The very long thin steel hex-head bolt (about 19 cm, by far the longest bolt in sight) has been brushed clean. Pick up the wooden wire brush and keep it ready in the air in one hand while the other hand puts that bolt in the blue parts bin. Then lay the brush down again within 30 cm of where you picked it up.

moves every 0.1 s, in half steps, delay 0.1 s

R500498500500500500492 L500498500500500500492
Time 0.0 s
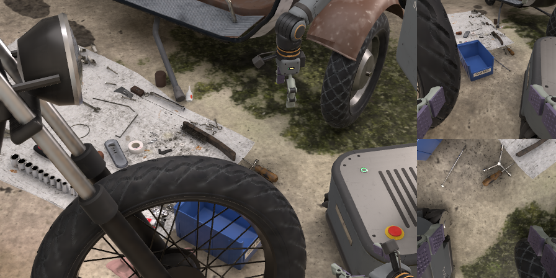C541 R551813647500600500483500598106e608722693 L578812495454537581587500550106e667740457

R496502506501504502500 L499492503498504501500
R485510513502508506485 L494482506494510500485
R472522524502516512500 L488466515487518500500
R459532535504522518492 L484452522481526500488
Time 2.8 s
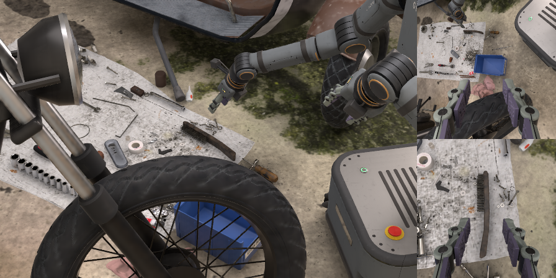C541 R503852685465588533569500572045e595767654 L563721515481577561579549463045e632718441

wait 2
R501496502
L504498499
hold
R500496500
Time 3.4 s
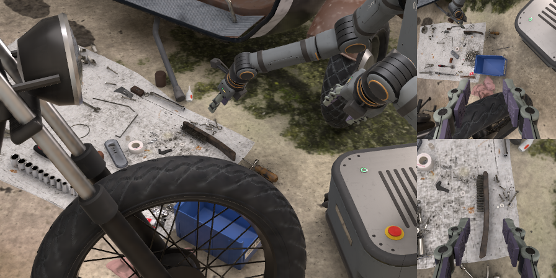C541 R503851685465588533569500572045e595766654 L563721515481577561579549463045e632717441

hold
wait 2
L503500501
R500506500e497508499 L503508501e496516501
R500522500e497522499 L503522501e496530501
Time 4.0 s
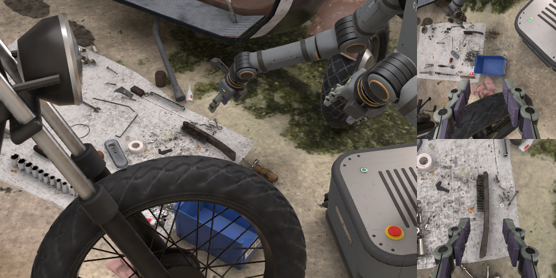C541 R503851685465588533569500572045e595767654 L563721515481577561579549463045e632717441

R502540499e497540497 L502540499e498544501
R502558499e494552496 L502556499e516532497
R502564499e494558494 L502564499e522528495
R500566500e492558494 L502566499e522528495
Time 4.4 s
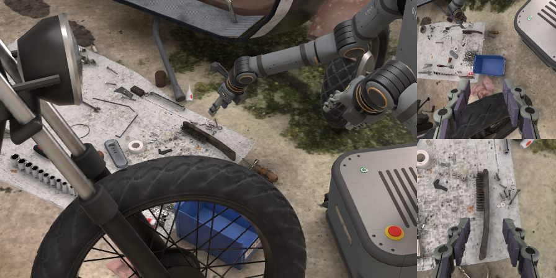C541 R503856685465588533569500572045e595771654 L563726515481577561579549463045e633722441

R500560500e494558496 L502562499e512542498
R500556500e497558499 L502556499e504554499
R500554500e497558499 L504556499e500558500
R500554500e500558500 L504556499e498562501
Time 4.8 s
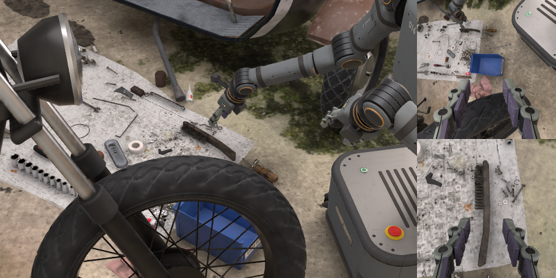C541 R503867685465588533569500572045e594780653 L563736515481577561579549463045e635727440

R500556500e497558499 L502558499e500560500
R500554500e497558499 L502556499e500560500
R500548500e503556503 L502548499e486576502
R500532500e506548506 L502534499e475584506
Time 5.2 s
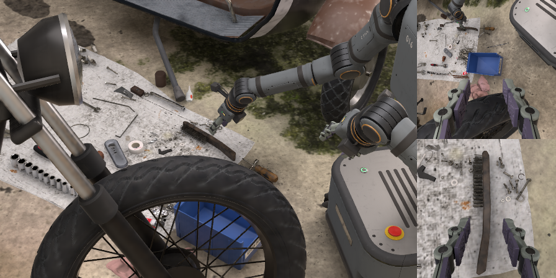C541 R503876685465588533569500572045e594789653 L563745515481577561579549463045e635736440

hold
L502506499
hold
hold
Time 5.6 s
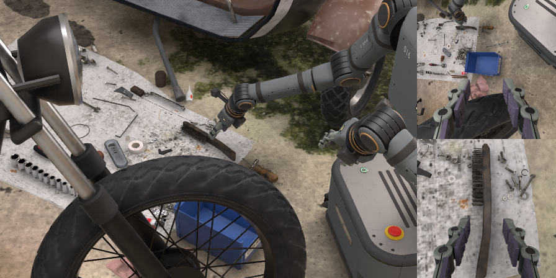C541 R503880685465588533569500572045e595795654 L563749515481577561579549463045e632746441

hold
R497520503500502500500
R494542506
R490558509
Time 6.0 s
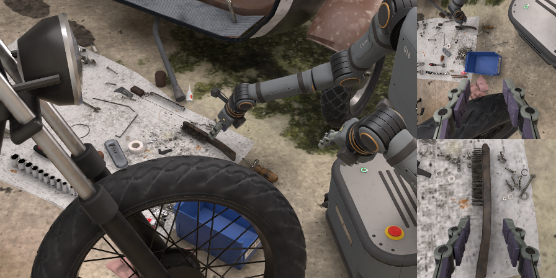C541 R503881685465588533569500572045e593795653 L563749515481577561579549463045e632747441

R490560509
R490552508
R493540504
R496524501
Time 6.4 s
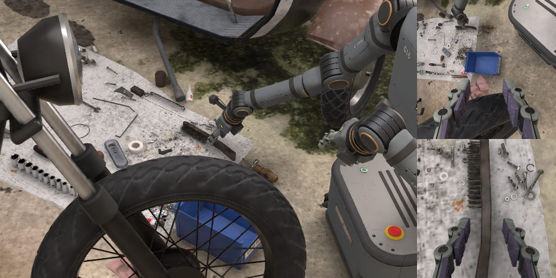C541 R501890687466588533570500572045e582793648 L563749515481577561579549463045e632747441

hold
hold
R500500500500500500460
R502500499500500500460
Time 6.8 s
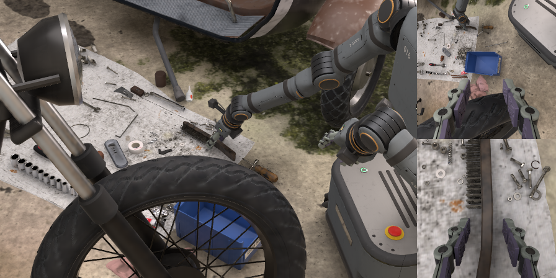C541 R501893687466588533570500572045e579791647 L563749515481577561579549463045e632746441

R500498500500500500460
hold
R500498500500500500462
hold
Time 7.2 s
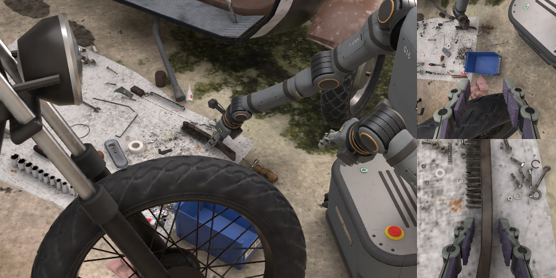C541 R501893687466588533570500572020e579791646 L563749515481577561579549463045e632747441

hold
hold
hold
hold
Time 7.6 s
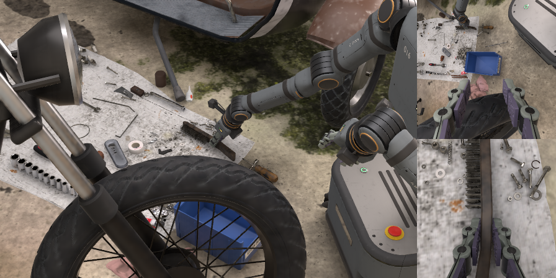C541 R501893687466588533570500572014e579791646 L563749515481577561579549463045e632747441

R500488500 L491500499503498501500
R500476500 L477502501505496503500
R500452500 L457504504509490503500
R499430498 L440506509512486504500
R492406482496502501500 L420506514515480506500
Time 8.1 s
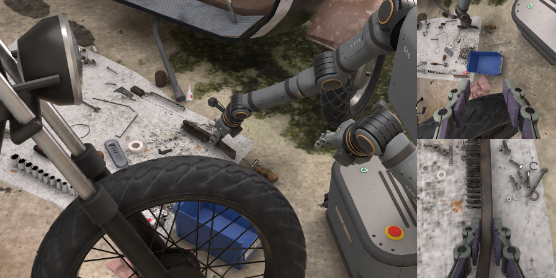C541 R501890687466588533570500572014e583793648 L560750516479575563579551465045e627753443

R482390459490504501500 L404506521517478507500
R472384433485506501500 L389506528517476507500
R463386413482508502500 L377504534518474504500
R456394399477508501500 L370502541516472503500
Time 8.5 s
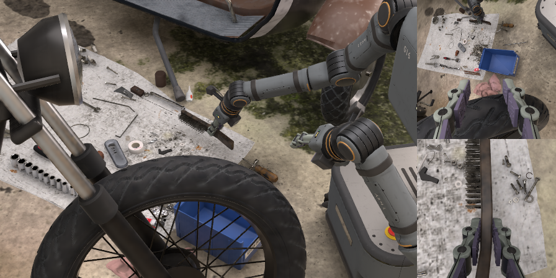C541 R498873681466589530571503570014e593794655 L544751519469568567580556480045e605778464

R453400389475510502500 L366500546516472503500
R451406383473510502500 L366498553513472502500
R450408382473510502500 L364498555510474499500
R450410380473510502500 L368498558505474496500
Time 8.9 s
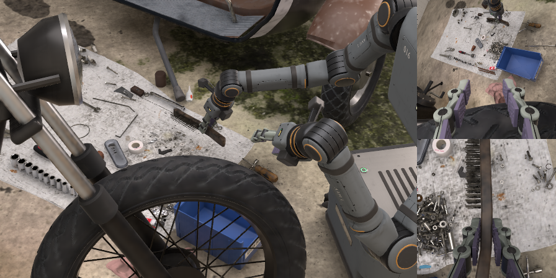C541 R492860667467592522574511566014e591794653 L526752525461562568582558494045e592785484

R449412376473512501500 L368500560501476491500
R451412375473512501500 L371502563494476487500
R451412375472512499500 L374508565487476481500
R452414375472510499500 L378518565482478477500
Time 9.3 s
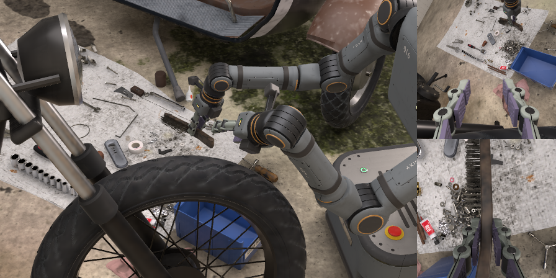C541 R484847648467594511578521559014e584794646 L505752534456563564584554506045e579780507

R452414375470510499500 L382530564478478471500
R454414374472510499500 L392544557475482470500
R456414373472512497500 L402554549475482470500
R456414373472512497500 L420554537477486476500
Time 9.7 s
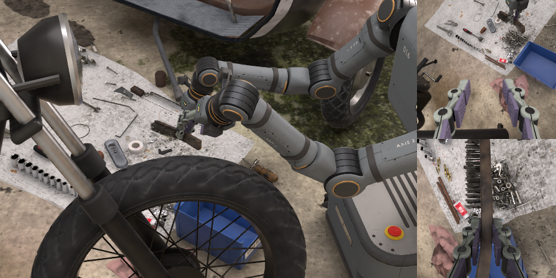C541 R476834629468595498582528550014e574792636 L486756545460575553591541510045e569767520

R458412373473512496500 L434550530481488481500
R461412374473510494500 L449542523485490486500
R461412374473510494500 L461534517488490489500
R463412375473510494500 L472528511491492492500
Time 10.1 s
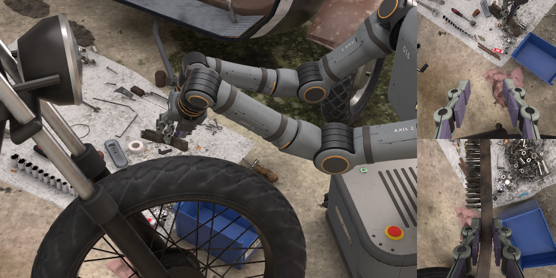C541 R468820607471594485586533539014e563784622 L474766551469586541595529512045e564752525

R463412375475510494500 L481520506494494494500
R468416382477510495500 L488512502
R471422392479510494500
R478432406482508496500
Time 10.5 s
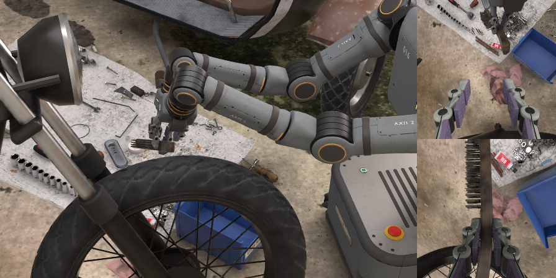C541 R462807588473593474589534530014e555773613 L471769553471588537596526514045e563747525

R480440420484508497500
R485452435487506498500
R490462451489504497500 L502498499
R496474468
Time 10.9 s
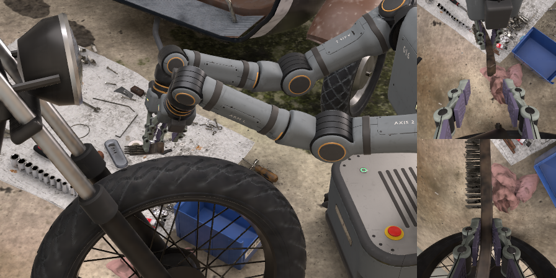C541 R459798576474591467591534523014e551765608 L470769553471588537596526514045e563747525

hold
hold
hold
hold
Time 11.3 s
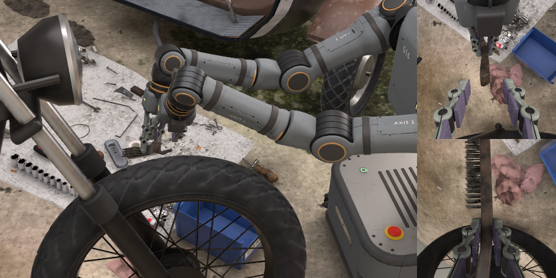C541 R458796573475590465592534522014e550764607 L470769553471588537596526514045e563747525

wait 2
L496512506
L489528512
L483544520
L482550523498500501500
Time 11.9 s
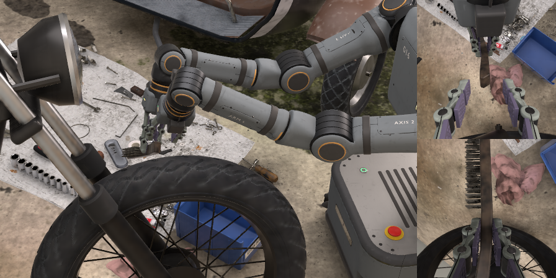C541 R458796573475590465592534522014e550764607 L469772554471588537596526514045e563746525

L483548520
L485544518
L488534515
L494526513
